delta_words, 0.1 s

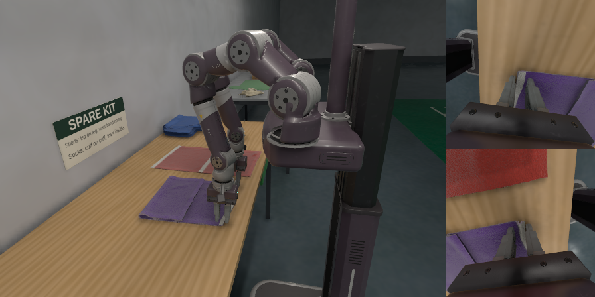R 19 586 1044, -6 100 1, 97 6 -25, 24. L -29 582 802, -5 100 1, -97 -6 24, 23. Base. Camera 1401, -2 38 93, 100 5 0

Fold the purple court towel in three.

R left 4 down 2 away 1 close 7 L left 4 away 1 close 8
